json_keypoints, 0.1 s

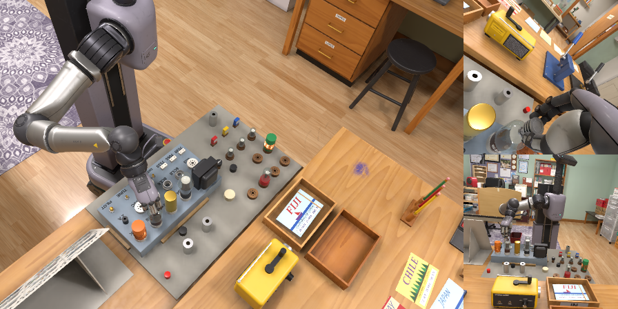R 410 -430 181, 5 3 -100, 82 -57 2, 16, tips 13 25 104, 20 53 106, 5 54 105, -9 36 48. Base. Camera 708 -778 1089, -17 54 -82, 89 44 11
{"arm": {"points": [404.4, -433.3, 301.2, 395.1, -419.8, 180.9, 424.9, -440.6, 181.8], "thumb": [12.9, 24.9, 104.2], "index": [20.0, 53.3, 105.8], "middle": [4.8, 54.2, 104.8], "ring": [-8.8, 36.3, 47.6]}, "base": [0.0, 0.0, 0.000]}

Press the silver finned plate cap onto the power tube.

{"arm": {"points": [402.6, -433.9, 295.8, 400.8, -423.9, 175.8, 418.6, -436.3, 176.4], "thumb": [14.3, 32.8, 102.3], "index": [19.1, 48.3, 104.5], "middle": [4.8, 51.9, 103.9], "ring": [-8.8, 36.1, 47.7]}}
